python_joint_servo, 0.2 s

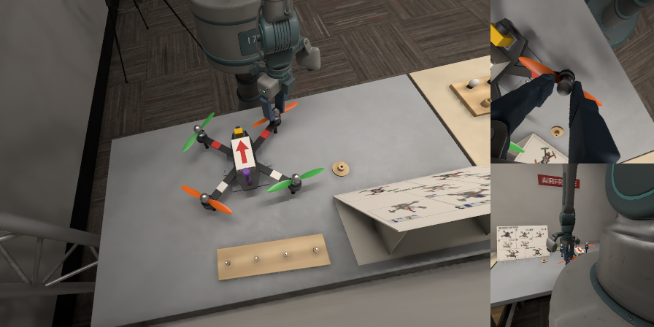R joints 12 44 126 2 9 -32, 440 -84 115, 1 0 -100, -31 95 0, 31. Torso joints 339. Base. Camera 846 -328 684, -45 10 -89, 45 89 -12
arm.servo_j([0.205, 0.772, 2.204, 0.042, 0.151, -0.564])
arm.gripper.move(0.031)
torso.move(0.339)
base.move(0.000, 0.000, 0.000)

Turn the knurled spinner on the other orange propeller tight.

arm.servo_j([0.216, 0.771, 2.212, 0.024, 0.155, -1.072])
